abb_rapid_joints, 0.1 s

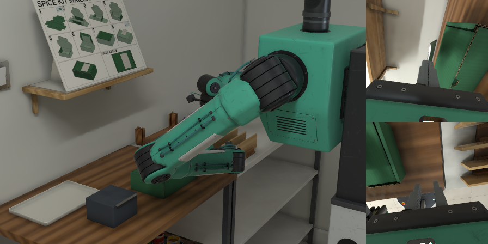R joints 51 46 -67 112 63 -94 60, 503 -214 944, -1 0 -100, 1 -100 0, 26. L joints 51 11 -109 102 -36 -101 15, 516 -48 941, 100 -1 -10, -10 -1 -100, 0. Torso joints 757. Base. Camera -468 1474 1652, 51 -80 -31, -84 -54 1
T_ROB_R: MoveAbsJ [50.8,45.8,-66.6,112.4,63.4,-94.3,59.6], vmax, fine, tool0;
T_ROB_R: g_MoveTo 26.2;
T_ROB_L: MoveAbsJ [50.5,10.6,-108.7,101.5,-36.4,-101.1,15.1], vmax, fine, tool0;
T_ROB_L: g_MoveTo 0.0;
Set_torso [757.1];
Set_base [0.0,0.0,0.0];

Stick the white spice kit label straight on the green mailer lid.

T_ROB_R: MoveAbsJ [52.5,40.8,-67.0,107.5,63.0,-95.4,59.3], vmax, fine, tool0;
T_ROB_L: MoveAbsJ [49.9,10.5,-108.8,100.1,-36.8,-100.2,16.0], vmax, fine, tool0;
T_ROB_L: g_MoveTo 0.3;
